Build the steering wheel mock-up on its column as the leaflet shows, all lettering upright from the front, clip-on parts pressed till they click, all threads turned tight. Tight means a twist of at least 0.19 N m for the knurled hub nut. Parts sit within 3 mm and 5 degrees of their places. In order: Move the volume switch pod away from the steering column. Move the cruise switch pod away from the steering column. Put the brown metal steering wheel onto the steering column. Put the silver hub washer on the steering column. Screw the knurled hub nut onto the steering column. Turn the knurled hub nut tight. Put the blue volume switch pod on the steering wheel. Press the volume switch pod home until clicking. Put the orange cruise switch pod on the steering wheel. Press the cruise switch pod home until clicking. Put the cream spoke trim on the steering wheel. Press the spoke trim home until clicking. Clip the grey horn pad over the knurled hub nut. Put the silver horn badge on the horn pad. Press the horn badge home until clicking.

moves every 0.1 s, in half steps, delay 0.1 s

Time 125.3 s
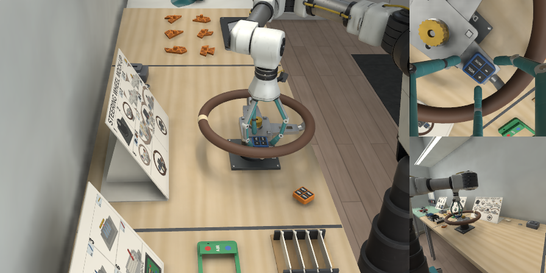C537 R544713538500600500526500403064t500460700i532519699m468519699e567638623

hold
hold
R502498497
hold
Rt500506500i495497500m505497500
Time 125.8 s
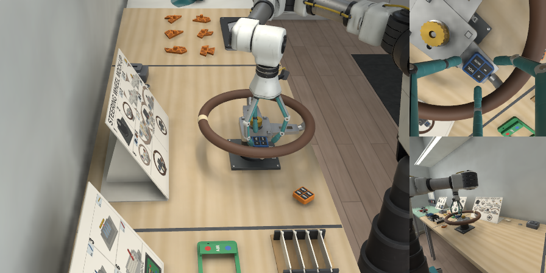C537 R544712538500600500526500403062t500462700i532519699m468519700e567638623

Rt500512500i491494500m510494500
Rt500513500i490494500m511494500
Rt500513500i490494500m511494500
Rt500506500i496498500m505497500
